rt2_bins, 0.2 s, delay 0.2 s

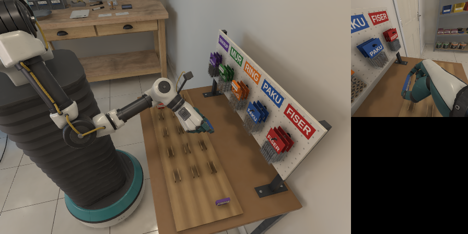R 458 -502 176, 68 -20 -71, -29 -96 0, 29, tips 15 16 124, 16 75 125, 6 44 65, -9 41 58, -21 41 52. Base. Camera 89 -840 716, 38 59 -71, 84 -55 -1

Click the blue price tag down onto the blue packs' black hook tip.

0 142 112 158 127 127 125 218 128 128 128 128 128 128 128 128 127 128 129 128 128 128 128 128 128 128
